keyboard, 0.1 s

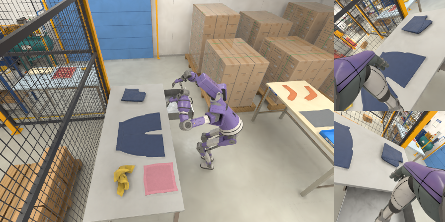R 135 1189 1705, 0 100 0, -96 0 30, 96, tips 15 -12 123, 21 106 124, 4 106 125, -13 107 122. L 72 1126 1301, 0 100 0, 96 0 -30, 96, tips 15 12 123, 21 -106 124, 4 -106 125, -13 -107 122. Base. Camera 2262, 0 68 74, 100 -1 0

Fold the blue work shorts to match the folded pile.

B 6 10 -0.2
